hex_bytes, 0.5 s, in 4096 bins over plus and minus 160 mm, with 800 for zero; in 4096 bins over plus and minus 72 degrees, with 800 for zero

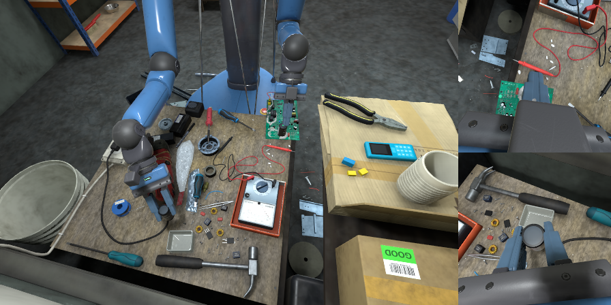R -215 558 193, 28 71 -64, -92 0 -40, 29. L 145 565 496, -10 82 -56, -99 -3 12, 0. Camera 676, -7 83 56, 100 8 0

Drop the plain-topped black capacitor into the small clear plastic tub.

7D1801830800800800FFF7DC7FE833800800800FFF
